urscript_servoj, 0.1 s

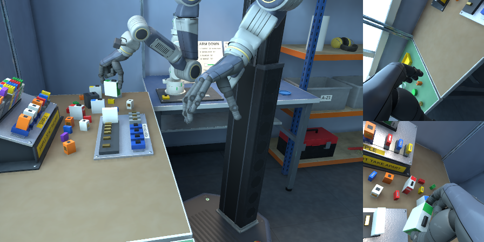R joints 19 1 -28 122 -32 -100 49, 387 -255 948, 0 0 -100, 62 -79 0, 31, tips 15 15 124, 13 77 125, 6 45 63, -10 42 56, -22 42 51. L joints -81 30 116 142 0 -93 -77, 341 280 1003, 15 36 -92, -92 38 0, 96, tips 15 12 123, 21 -106 124, 4 -106 125, -13 -107 122, -28 -104 102. Torso joints 658. Base. Camera 727 716 1244, -52 -75 -40, -83 56 3
servoj([0.3355, 0.0104, -0.4973, 2.1233, -0.5646, -1.7511, 0.8545]) # right
rq_move(173) # right
set_thumb([0.015, 0.015, 0.124]) # right
set_index([0.013, 0.077, 0.125]) # right
set_middle([0.006, 0.045, 0.063]) # right
set_ring([-0.010, 0.042, 0.056]) # right
set_little([-0.022, 0.042, 0.051]) # right
servoj([-1.4083, 0.5280, 2.0226, 2.4713, 0.0049, -1.6222, -1.3505]) # left
rq_move(0) # left
set_thumb([0.015, 0.012, 0.123]) # left
set_index([0.021, -0.106, 0.124]) # left
set_middle([0.004, -0.106, 0.125]) # left
set_ring([-0.013, -0.107, 0.122]) # left
set_little([-0.028, -0.104, 0.102]) # left
set_torso([0.658])
set_base([0.000, 0.000, 0.0000])

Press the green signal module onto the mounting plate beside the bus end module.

servoj([0.3144, 0.0216, -0.5126, 2.1130, -0.5081, -1.7028, 0.7786]) # right
rq_move(214) # right
set_thumb([0.017, 0.053, 0.113]) # right
set_index([0.019, 0.041, 0.114]) # right
set_ring([-0.010, 0.043, 0.056]) # right
set_little([-0.021, 0.042, 0.051]) # right
set_base([0.000, 0.000, 0.0002])
